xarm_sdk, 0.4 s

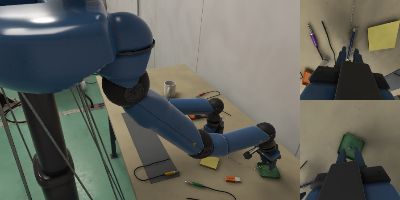R 722 -248 51, 39 -2 -92, -5 -100 0, 28. L 605 -10 42, 10 2 -99, -97 -20 -10, 26. Base. Camera -117 -717 850, 40 76 -50, 88 -47 0
right.set_servo_cartesian([721.7, -248.0, 51.0, -180.0, -23.0, -2.8])
right.set_gripper_position(255)
left.set_servo_cartesian([605.4, -10.5, 41.9, -174.1, -0.1, -78.4])
left.set_gripper_position(231)
base.move(0.0, 0.0, 0.0)

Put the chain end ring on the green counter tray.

right.set_servo_cartesian([700.9, -247.7, 108.9, -180.0, -23.0, -2.8])
right.set_gripper_position(617)
left.set_servo_cartesian([584.0, -10.2, 100.0, -174.4, 0.2, -78.4])
left.set_gripper_position(593)
base.move(0.1, -0.1, 0.0)
